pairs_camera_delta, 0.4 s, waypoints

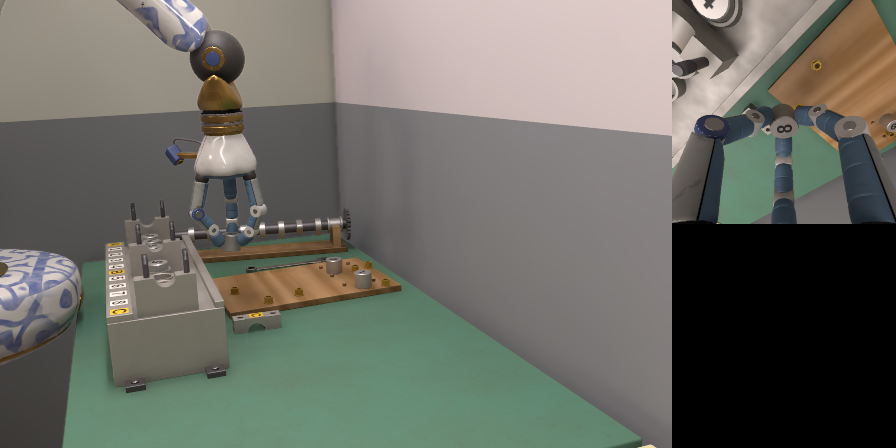R -153 15 1010, 4 97 26, 82 -18 55, 23, tips 0 -20 146, 17 9 147, -17 9 146. Base. Camera 353, -4 -97 -22

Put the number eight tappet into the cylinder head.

position x=-15 y=-9 z=-45 rotation rx=-1.7 ry=+30.0 rz=+6.1 grip=-15 thumb thumb_x=+0 thumb_y=+11 thumb_z=-5 index index_x=-14 index_y=-8 index_z=-7 middle middle_x=+14 middle_y=-8 middle_z=-7
